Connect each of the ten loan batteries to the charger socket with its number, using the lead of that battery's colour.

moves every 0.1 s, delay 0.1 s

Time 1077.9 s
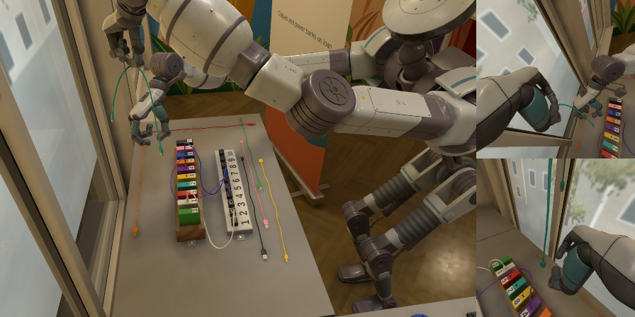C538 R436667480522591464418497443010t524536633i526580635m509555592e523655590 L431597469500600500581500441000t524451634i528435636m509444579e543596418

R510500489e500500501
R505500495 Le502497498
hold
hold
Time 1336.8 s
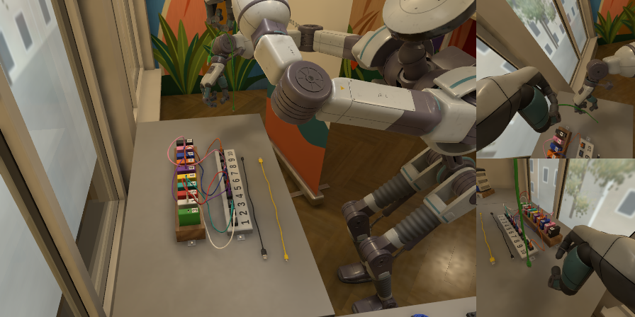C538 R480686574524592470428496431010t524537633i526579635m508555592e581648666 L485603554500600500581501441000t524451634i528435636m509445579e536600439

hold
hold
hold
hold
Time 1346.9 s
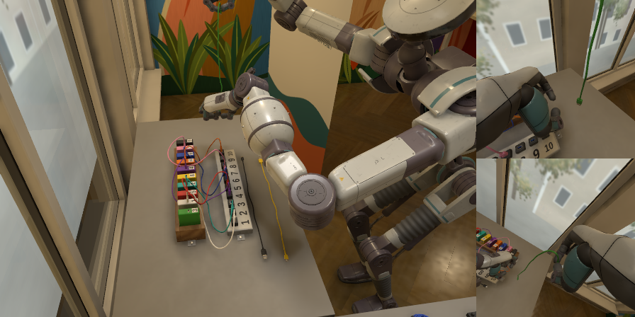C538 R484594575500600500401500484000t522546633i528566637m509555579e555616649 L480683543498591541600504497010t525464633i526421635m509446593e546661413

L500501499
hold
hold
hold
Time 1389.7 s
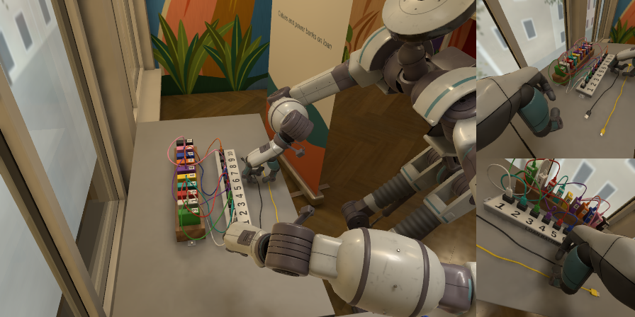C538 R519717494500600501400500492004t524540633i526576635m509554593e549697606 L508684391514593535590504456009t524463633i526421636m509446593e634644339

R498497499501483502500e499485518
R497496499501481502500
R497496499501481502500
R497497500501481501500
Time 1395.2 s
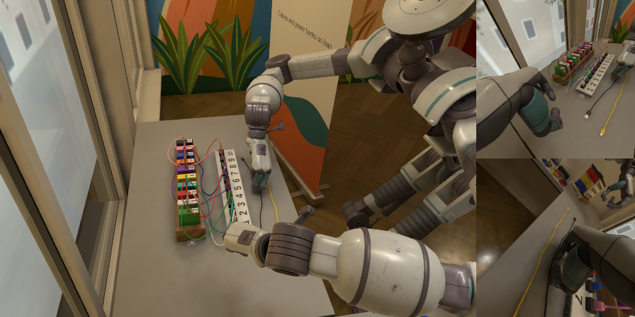C538 R516720493480598497515500401004t524540633i526576636m509554593e546671628 L508684391513593535590504456009t524463633i526421636m509446593e634644339

R502482500499503499500
R500485500499509499500i500500499
R500495500499514498500
R501500500498517497500
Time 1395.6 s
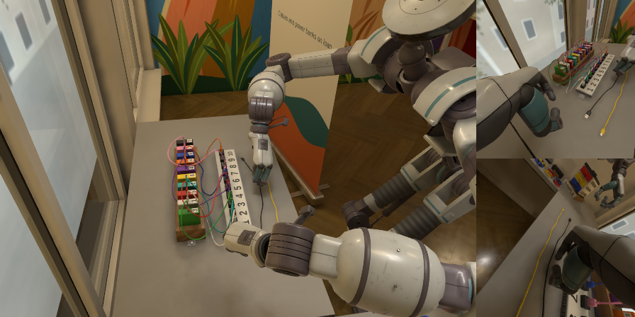C538 R517715493481598498503499400004t524540633i526576635m509554593e547670629 L508684391513593535590504456009t524463633i526421636m509446593e634644339

R501500500498518497500
R501501501498518498500e504506501
R501501500499518498500
R501500500499519498500
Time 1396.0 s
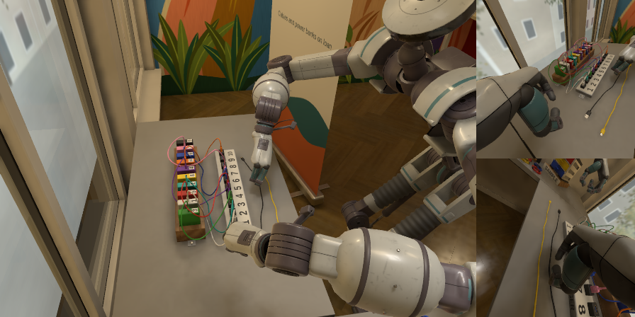C538 R517715493485599500476497403004t524540633i526576635m509554593e549673630 L508684391514593535590504456009t524463633i526421636m509446593e634644339

R501500500498519498500
R500501501498518498500
R501501501499518498500
R501502501499518498500
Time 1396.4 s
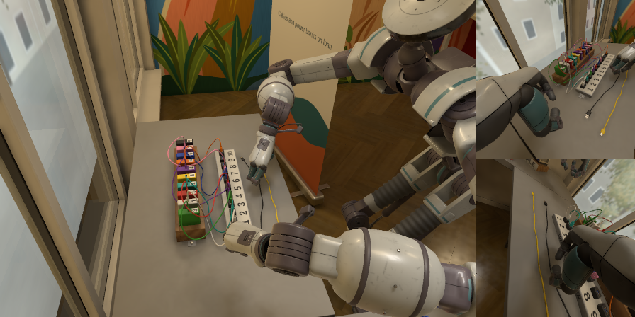C538 R518715494489599502451496413004t524540633i526576635m509554593e550678628 L508684391513593535590504456009t524463633i526421636m509446593e634644339

R501501500499519498500
R501502500499518498500e500510491
R501502500499518498500
R501502501498518498500
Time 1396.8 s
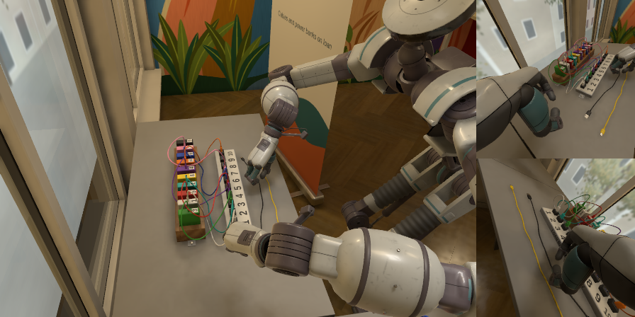C538 R518716494493600502429497430004t524540633i526576635m509554593e550683624 L508684391513593535590504456009t524463633i526421636m509446593e634644339

R501503501498519498500
R500502501499519498500
R501502500499518498500
R501502500499517498500e497510485
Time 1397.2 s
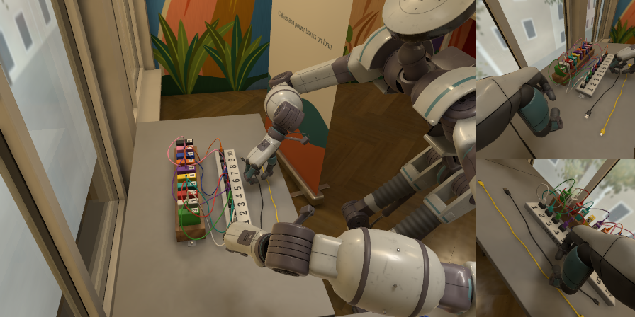C538 R519717494497600500412498452004t524540633i526576635m509554593e551689619 L508684391514593535590504456009t524463633i526421636m509446593e634644339

R501503500500516498500
R501503500500514498500
R500502501500510498500
R500501500500505499500
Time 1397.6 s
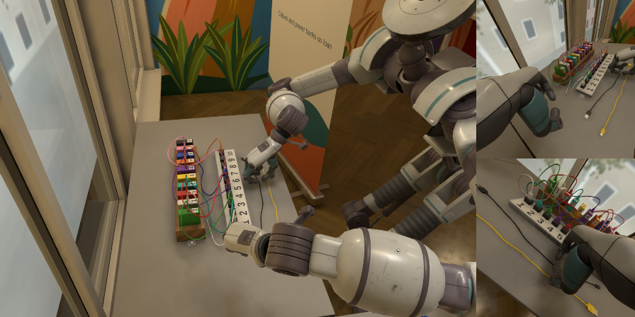C538 R519718494500600500404500471004t524540633i526576635m509554593e551693614 L508684391514593535590504456009t524463633i526421636m509446593e634644339

hold
hold
hold
R499501500
R498502500
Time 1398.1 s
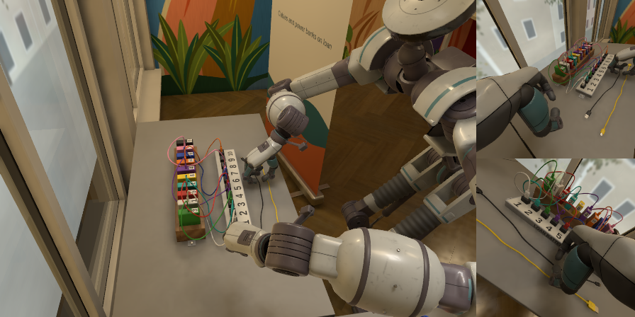C538 R519718494500600500404500472004t524540633i526576635m509554593e550693613 L508684391514593535590504456009t524463633i526421636m509446593e634644339

R497504499500500501500
R497505499
R498506499
R499506500
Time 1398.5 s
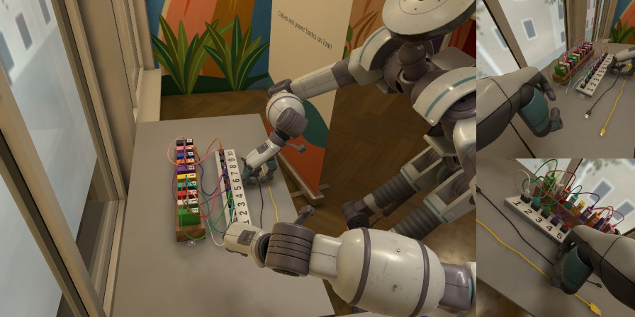C538 R518720494500600500404500472004t524540633i526576635m509554593e551694613 L508684391514593535590504456009t524463633i526421636m509446593e634644339

R500506500
R500506501
R500500500
hold
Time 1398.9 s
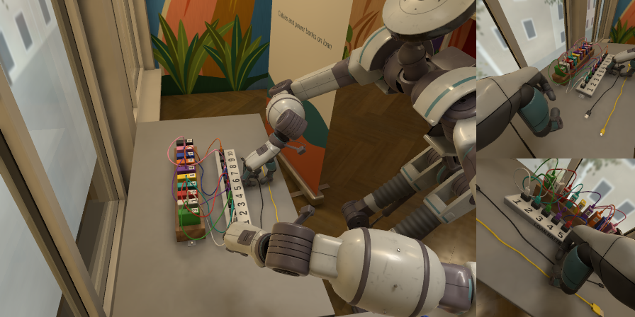C538 R518721494499600500404499472004t524541633i527576635m509554593e551695613 L508684391513593535590504456009t524463633i526421636m509446593e634644339

Ri500500501
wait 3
Rt500501500i500499500
Rt500505500i500495500
hold
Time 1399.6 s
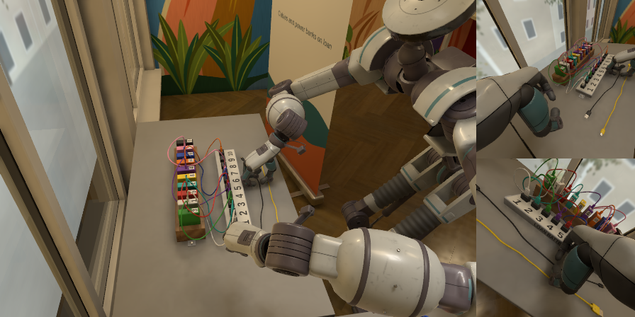C538 R518721494500600500404499472002t524542633i527574635m509554593e551695613 L508684391514593535590504456009t524463633i526421636m509446593e634644339

Rt500504500i501495500
Rt500503500i501495500
Rt500503500i501495500
Rt500503500i500496500
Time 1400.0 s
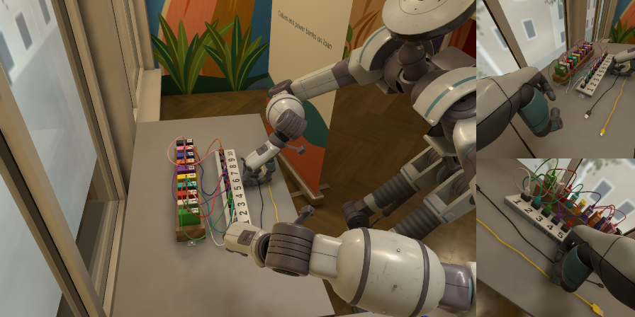C538 R518721494500600500404499472000t524546633i528568635m509554593e551695613 L508684391513593535590504456009t524463633i526421636m509446593e634644339

Rt500504500i500496500
R500501500t500504500i500496500
Rt500504500i501496499
Rt500501499i500499499
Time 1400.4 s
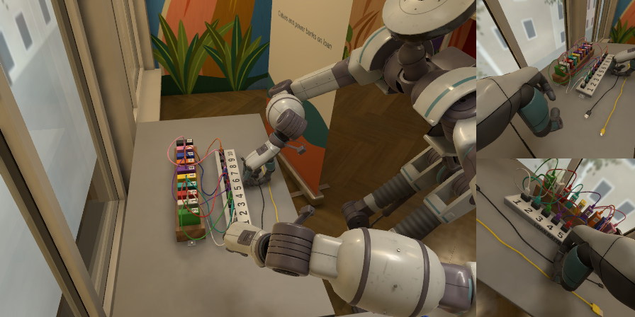C538 R518720494499600500404499472000t524549634i528565636m509554593e551695613 L508684391513593535590504456009t524463633i526421636m509446593e634644339

Rt501503498i501497498m500500498
Rt501505497i501495497m500499496
R500500500
R500491499t501509496i501492496m500500496
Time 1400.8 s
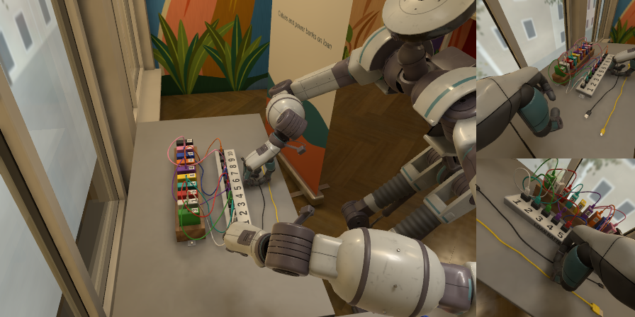C538 R518721494500600500404500472000t524549633i528565635m509554590e551695613 L508684391514593535590504456009t524463633i526421636m509446593e634644339

R499478496t501510495i502490495m500500496
R498467485501497499500m500500496
R496463473501494499500i502490494m500500496e474486470
R495464463500492500500t500511494m500500496e471484463
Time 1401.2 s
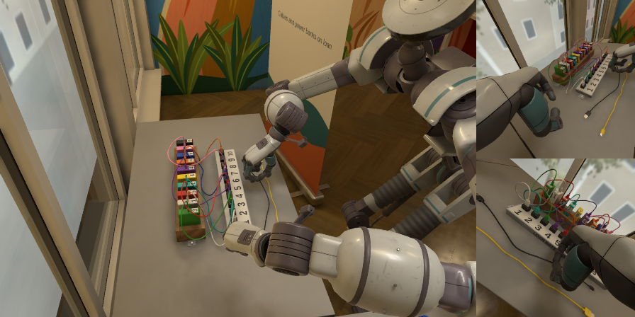C538 R517709488500600500405500468000t526549634i530564636m509554585e545691606 L508684391514593535590504456009t524463633i526421636m509446593e634644339

R494465457500490500500m500500496e472484459
R494466455500489500500m500500496e474484456
R493466455500489500500m500501497e476482457
R493467455500490500500m500501498e478481458
